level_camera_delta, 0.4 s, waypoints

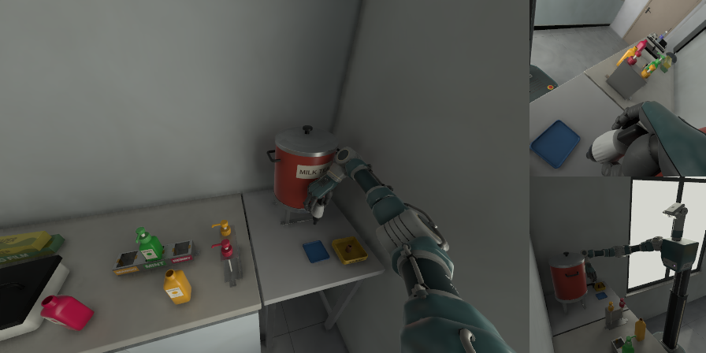R 209 527 513, -1 100 0, -93 -1 -36, 46, tips 15 16 124, 23 77 125, 6 78 125, -10 40 66, -21 39 59. Base. Camera 723, 0 59 81, 100 0 0

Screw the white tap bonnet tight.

R502499499500486499488t500503500i500492500m500494500r500500499l500500499 B500500500
